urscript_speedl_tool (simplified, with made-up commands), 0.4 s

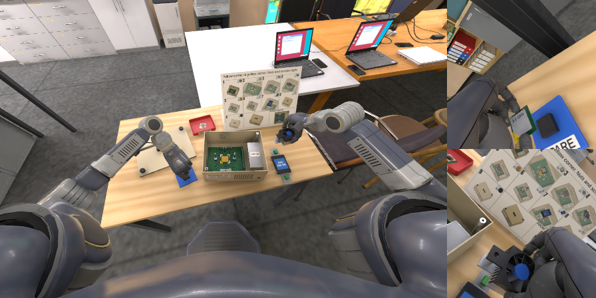R 276 500 392, 0 100 0, -28 0 96, 33, tips 15 14 125, 16 79 125, 6 46 63, -10 43 56, -22 42 50. L -172 606 273, 19 97 11, -52 0 85, 20, tips 17 -22 107, 17 -70 107, 6 -44 65, -10 -41 58, -21 -40 53. Base. Head -2 57. Camera 672, 0 84 54, 100 0 0

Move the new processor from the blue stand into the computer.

right: speedl(in_tool([0.000, 0.000, 0.000, 0.00, 0.00, 0.00]), a=5)
right: rq_move(207)
right: set_thumb([0.000, 0.000, 0.000])
right: set_index([0.000, 0.000, 0.000])
right: set_middle([0.000, 0.000, 0.000])
right: set_ring([0.000, 0.000, 0.000])
right: set_little([0.000, 0.000, 0.000])
left: speedl(in_tool([-0.021, -0.001, -0.067, -0.17, 0.01, -0.71]), a=5)
left: rq_move(242)
left: set_thumb([0.000, 0.000, 0.000])
left: set_index([0.000, 0.000, 0.000])
left: set_middle([0.000, -0.003, -0.002])
left: set_ring([0.000, 0.000, 0.000])
left: set_little([-0.001, -0.002, -0.002])
set_base([0.000, 0.000, 0.000])
set_head([0.00, 0.00])
